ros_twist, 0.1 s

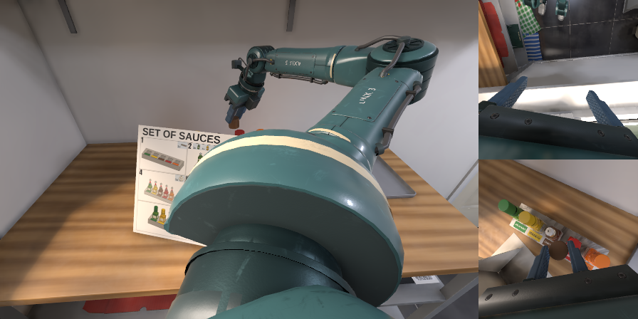R 228 -712 1090, 42 -21 -89, -50 -86 -3, 34. L 459 189 1254, 0 0 -100, 0 100 0, 110. Base. Head -76 36. Camera 51 -85 1398, 20 -78 -59, -97 -25 0

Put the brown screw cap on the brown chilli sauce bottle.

right_twist: {linear: {x: 0.073, y: 0.023, z: -0.072}, angular: {x: -0.15, y: -0.05, z: 0.36}}
right_gripper: {position: 0.024}
left_twist: {linear: {x: 0.000, y: 0.000, z: 0.000}, angular: {x: 0.00, y: 0.00, z: 0.00}}
left_gripper: {position: 0.110}
cmd_vel: {linear: {x: 0.000, y: 0.000}, angular: {z: 0.00}}
head: {pan: 0.00, tilt: 0.00}
